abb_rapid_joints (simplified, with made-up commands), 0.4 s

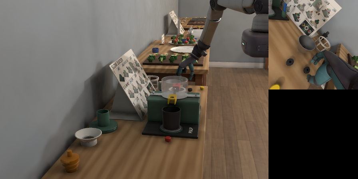R joints 57 89 -12 50 -114 -54 57, 434 -467 58, 0 0 -100, 94 33 0, 42, tips 15 18 124, 23 75 126, 6 75 125, -10 40 66, -22 39 60. Torso joints 841. Base. Camera 275 1449 603, 23 -92 -30, -97 -24 -3
MoveAbsJ [56.8,88.8,-12.1,50.1,-113.6,-53.6,56.6], v10, fine, tool0;
g_MoveTo 41.8;
Set_thumb [15.3,18.1,124.0];
Set_index [23.4,74.7,125.8];
Set_middle [6.2,75.0,125.4];
Set_ring [-10.0,40.1,66.4];
Set_little [-21.7,39.3,60.1];
Set_torso [840.8];
Set_base [0.0,0.0,0.0];

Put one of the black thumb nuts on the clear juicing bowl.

MoveAbsJ [56.8,90.0,-12.0,49.0,-113.4,-53.4,56.6], v20, fine, tool0;
Set_thumb [15.0,18.3,124.5];
Set_index [23.4,74.9,125.8];
Set_middle [6.1,74.9,125.7];
Set_ring [-10.2,40.0,66.1];
Set_little [-21.5,39.3,60.2];
